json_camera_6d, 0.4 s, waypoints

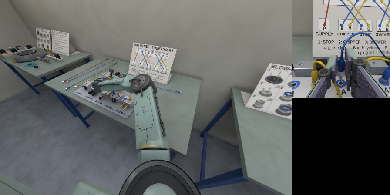R -183 -185 812, 52 -46 72, 85 34 -39, 12. Base. Camera 1354, 0 -72 -69
{"arm": {"position": [-0.183, -0.185, 0.812], "rotation": [0.068, -0.821, -0.567, 0.854, 0.341, -0.392], "gripper": 0.012}, "base": [0.000, 0.000, 0.000]}

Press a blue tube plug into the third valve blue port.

{"arm": {"position": [-0.182, -0.183, 0.814], "rotation": [0.067, -0.822, -0.566, 0.855, 0.340, -0.392], "gripper": 0.000}, "base": [0.000, 0.000, 0.000]}
